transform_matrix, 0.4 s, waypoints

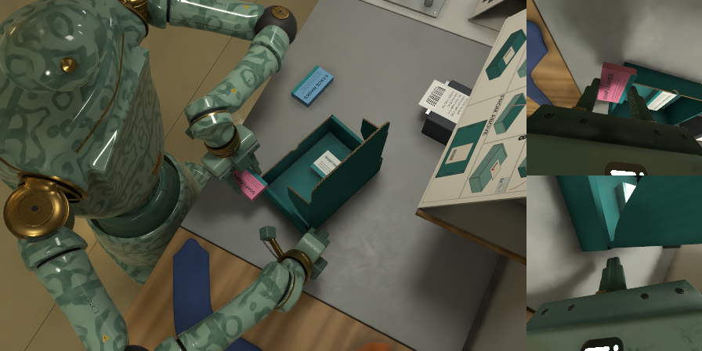R 579 -108 58, 25 71 -66, 39 55 74, 0. L 400 -30 109, 26 -16 -95, 53 85 0, 49. Base. Camera 636 -414 1161, -18 35 -92, 97 23 -10
right matrix: -0.887 0.388 0.250 0.579 0.441 0.551 0.709 -0.108 0.137 0.739 -0.660 0.058; gripper: 0.000
left matrix: -0.811 0.525 0.258 0.400 0.501 0.851 -0.158 -0.030 -0.302 0.001 -0.953 0.109; gripper: 0.049
base: 0.000 0.000 0.000

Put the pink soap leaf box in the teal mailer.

right matrix: -0.887 0.388 0.250 0.580 0.441 0.551 0.708 -0.107 0.137 0.738 -0.660 0.058
left matrix: -0.787 0.561 0.257 0.499 0.535 0.828 -0.167 -0.004 -0.307 0.006 -0.952 0.109; gripper: 0.044
